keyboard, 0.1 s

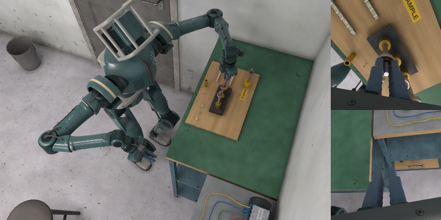R -137 1375 519, 65 74 -16, -25 0 -97, 11. L 246 1419 987, 2 100 -1, 37 -1 -93, 11. Base. Camera 1601, -5 87 49, 100 6 0

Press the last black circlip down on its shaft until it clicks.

L> r10 z40
